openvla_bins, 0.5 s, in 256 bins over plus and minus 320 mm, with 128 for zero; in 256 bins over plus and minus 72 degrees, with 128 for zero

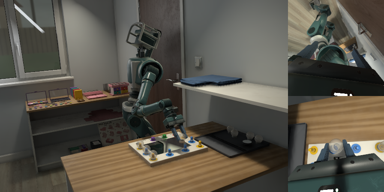R 203 222 1354, 39 84 -38, -83 15 -54, 42. L 9 -311 2399, 27 89 -36, 86 -39 -32, 110. Base. Camera 618, -6 -98 -21

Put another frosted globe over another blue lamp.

94 132 134 129 140 131 71 128 128 128 128 128 128 255 128 128 128
